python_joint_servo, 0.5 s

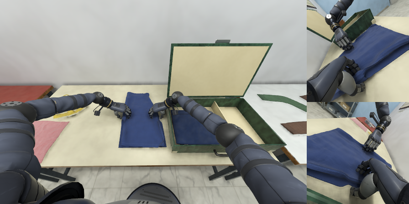R joints 61 6 -70 51 97 -63 -68, 569 68 17, -1 9 -100, -14 99 9, 50, tips 15 15 124, 21 79 125, 4 79 125, -12 80 122, -27 82 109. L joints 75 58 -104 76 138 -48 -88, 529 296 17, 2 -10 -99, -22 97 -10, 40, tips 15 -20 124, 21 -74 125, 4 -75 125, -12 -75 122, -28 -77 109. Torso joints 702. Base. Head 10 45. Camera 129 14 616, 70 12 -71, 17 -99 0
right.servo_j([1.064, 0.107, -1.228, 0.891, 1.686, -1.102, -1.187])
right.gripper.move(0.050)
right.move_thumb(0.015, 0.015, 0.124)
right.move_index(0.021, 0.079, 0.125)
right.move_middle(0.004, 0.079, 0.125)
right.move_ring(-0.012, 0.080, 0.122)
right.move_little(-0.027, 0.082, 0.109)
left.servo_j([1.305, 1.013, -1.816, 1.335, 2.416, -0.839, -1.534])
left.gripper.move(0.040)
left.move_thumb(0.015, -0.020, 0.124)
left.move_index(0.021, -0.074, 0.125)
left.move_middle(0.004, -0.075, 0.125)
left.move_ring(-0.012, -0.075, 0.122)
left.move_little(-0.028, -0.077, 0.109)
torso.move(0.702)
base.move(0.000, 0.000, 0.000)
head.move(0.173, 0.786)

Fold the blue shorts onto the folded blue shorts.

right.servo_j([1.058, 0.101, -1.225, 0.887, 1.687, -1.096, -1.192])
right.gripper.move(0.018)
right.move_thumb(0.017, 0.039, 0.120)
right.move_index(0.021, 0.066, 0.123)
right.move_middle(0.004, 0.072, 0.124)
right.move_ring(-0.012, 0.072, 0.122)
right.move_little(-0.028, 0.074, 0.109)
left.servo_j([1.301, 1.011, -1.815, 1.334, 2.419, -0.837, -1.538])
left.gripper.move(0.009)
left.move_thumb(0.016, -0.042, 0.119)
left.move_index(0.021, -0.062, 0.123)
left.move_middle(0.004, -0.068, 0.124)
left.move_ring(-0.012, -0.067, 0.122)
left.move_little(-0.027, -0.069, 0.109)
